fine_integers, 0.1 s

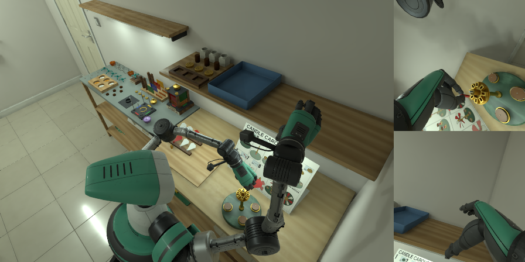R 465 -303 676, 63 44 -64, 73 -4 68, 96, tips 15 -12 123, 21 106 124, 4 106 125, -13 107 122, -28 104 102. L 455 -194 218, 31 -10 -95, 28 96 -1, 0, tips 15 -40 124, 17 -55 126, 6 -44 66, -10 -42 59, -22 -41 53. Base. Camera -23 -514 1133, 43 58 -70, 75 -66 -9
46520,-30270,67620,17536,20188,12175,9600,1496,-1204,12306,2111,10569,12422,395,10636,12531,-1254,10672,12161,-2815,10438,10222,45457,-19409,21763,3991,27871,-762,0,1503,-3972,12443,1651,-5451,12564,630,-4401,6642,-985,-4207,5885,-2166,-4107,5335,0,0,0

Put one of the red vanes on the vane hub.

46503,-30288,67624,17537,20186,12177,9600,1492,-1200,12307,2112,10562,12425,393,10631,12533,-1256,10666,12164,-2816,10434,10224,45573,-19217,21129,2174,27999,-1099,0,1577,-4671,12274,1733,-4864,12370,623,-4392,6707,-999,-4135,5930,-2138,-4109,5329,5,7,0
